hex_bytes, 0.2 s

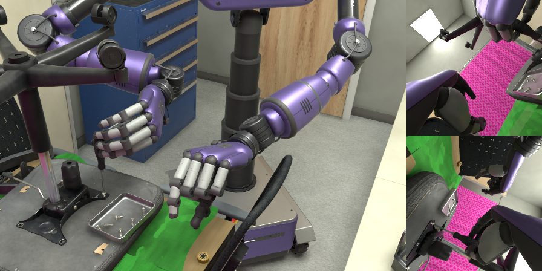R -270 693 1080, -86 22 -47, 47 -6 -88, 26, tips 27 55 218, 37 107 219, 7 108 219, -21 102 213, -48 106 191. L -24 759 866, -33 66 -68, 53 72 44, 45, tips 27 -33 218, 27 -132 220, 11 -76 130, -17 -70 116, -37 -68 104. Camera 1605, 1 52 86, 100 -2 0

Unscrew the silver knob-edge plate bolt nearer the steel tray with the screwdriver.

80B7F08097218107D3EF7800800800800800800800800800800800800800800800800800800800800800BBE800800800800800800800800800800800800800800800
